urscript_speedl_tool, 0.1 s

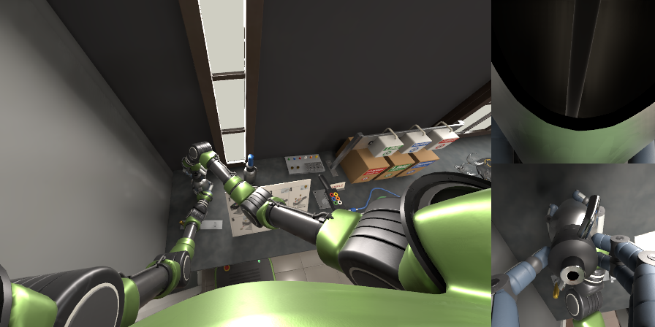R -263 778 432, 0 100 0, 100 0 -6, 40, tips 0 -30 145, 12 28 146, -12 28 146. L -274 924 465, -34 23 91, 94 0 34, 37, tips 0 29 144, 12 -23 144, -12 -26 145. Base. Camera 974, 0 84 55, 100 0 0

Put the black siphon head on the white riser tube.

speedl(in_tool([0.001, 0.002, -0.010, 0.00, 0.00, 0.00]), a=5) # right
rq_move(171) # right
set_thumb([0.000, -0.033, 0.006]) # right
set_index([0.000, 0.026, 0.005]) # right
set_middle([0.000, 0.031, 0.006]) # right
speedl(in_tool([0.000, 0.000, 0.000, 0.00, 0.00, 0.00]), a=5) # left
rq_move(211) # left
set_thumb([0.000, 0.000, 0.000]) # left
set_index([0.000, 0.000, 0.000]) # left
set_middle([0.000, 0.000, 0.000]) # left
set_base([0.000, 0.000, 0.00])
